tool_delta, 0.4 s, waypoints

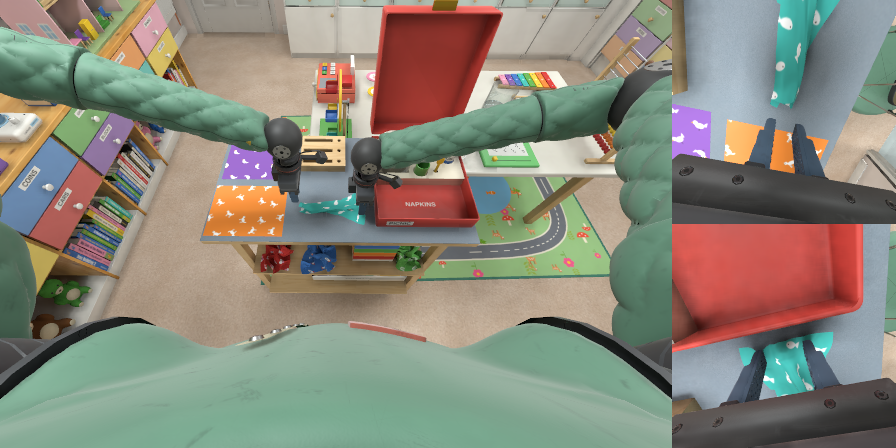R 80 674 449, 0 100 0, -1 0 -100, 46. L -119 614 443, 0 100 0, -1 0 -100, 22. Base. Head 0 60. Camera 1456, 0 87 49, 100 0 0

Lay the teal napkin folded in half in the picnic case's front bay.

R500500512 L500500500 B500500500
